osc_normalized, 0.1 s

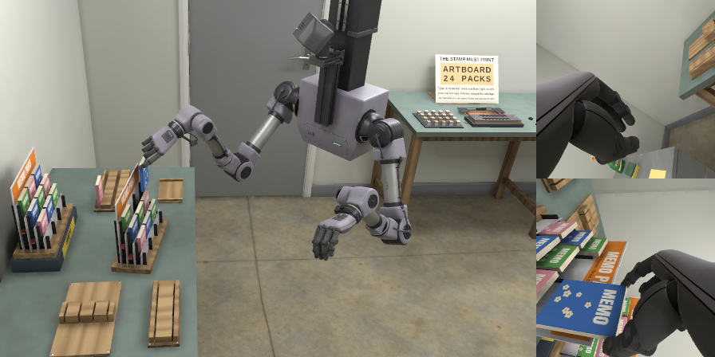R 651 -350 298, 55 -57 -61, 77 63 10, 47, tips 15 4 124, 24 89 126, 5 44 65, -12 42 57, -27 39 52. L 540 356 229, 55 22 -80, -83 24 -50, 14, tips 15 -32 124, 22 -62 125, 5 -61 125, -12 -62 122, -31 -63 110. Base. Camera 1601 1037 1189, -66 -56 -50, -68 73 6

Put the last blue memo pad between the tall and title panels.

[0.032, -0.018, -0.029, -0.001, -0.003, -0.008, 0.33, 0.000, 0.000, 0.000, 0.000, 0.000, 0.000, 0.000, 0.000, 0.000, 0.000, 0.000, 0.000, 0.000, 0.000, 0.000, 0.000, 0.000, 0.000, 0.000, 0.000, 0.000, 0.69, 0.000, 0.000, 0.000, 0.000, 0.000, 0.000, 0.000, 0.000, 0.000, 0.000, 0.000, 0.000, 0.000, 0.000, 0.000, 0.000, 0.000, 0.000]
